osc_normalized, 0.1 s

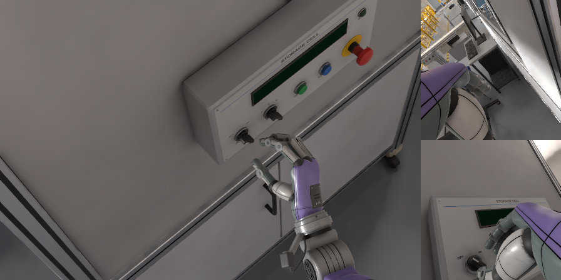R 408 -617 1153, 98 11 -15, 18 -69 70, 28, tips 15 25 124, 21 68 125, 4 69 125, -12 69 122. L 473 -50 1304, 0 0 -100, -100 0 0, 96, tips 15 12 123, 21 -106 124, 4 -106 125, -13 -107 122. Camera -27 -281 2279, 41 -22 -88, -63 -77 -10

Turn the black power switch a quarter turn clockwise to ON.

[0.045, 0.005, 0.002, 0.000, 0.000, 0.000, 0.69, 0.006, 0.054, -0.012, 0.000, -0.036, -0.006, 0.000, -0.010, -0.006, 0.000, -0.017, 0.000, 0.000, 0.000, 0.000, 0.000, 0.000, 0.000, -1.00, 0.000, 0.000, 0.000, 0.000, 0.000, 0.000, 0.000, 0.000, 0.000, 0.000, 0.000, 0.000]
